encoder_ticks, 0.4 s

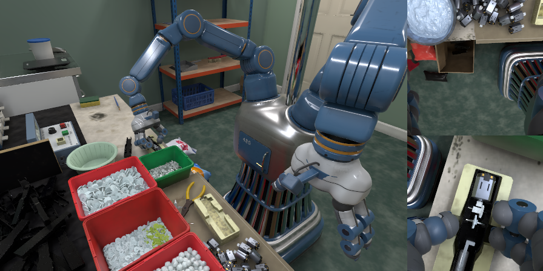R joints 6 53 -7 78 19 58 -35, 546 -152 33, -8 52 -85, 97 23 5, 28, tips 0 -26 108, 15 24 109, -15 25 110. L joints 18 30 -7 70 -16 73 70, 500 440 208, 0 0 -100, 0 -100 0, 115, tips 0 72 116, 15 -71 117, -15 -71 117. Torso joints 23. Camera 795 560 510, -47 -71 -52, -83 55 -1
2112,2650,1963,2937,2267,2703,1647,28,0,-26,108,15,24,109,-15,25,110,2250,2390,1971,2842,1869,2877,2848,115,0,72,116,15,-71,117,-15,-71,117,23

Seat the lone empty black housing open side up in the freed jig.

2095,2604,1961,2941,2259,2741,1673,27,0,-26,108,15,24,110,-15,24,110,2250,2390,1971,2842,1869,2877,2848,115,0,72,116,15,-71,117,-15,-71,117,23
